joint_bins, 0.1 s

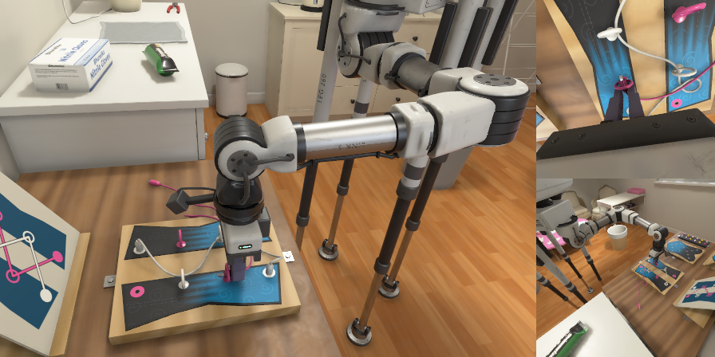R joints -62 95 95 102 87 84 -4, 739 93 43, 1 0 -100, -59 -81 0, 11. Torso joints 593. Base. Camera 1027 369 505, -64 -50 -58, -65 76 6

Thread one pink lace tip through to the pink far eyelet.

128 128 128 128 128 128 128 0 128 128 128 128
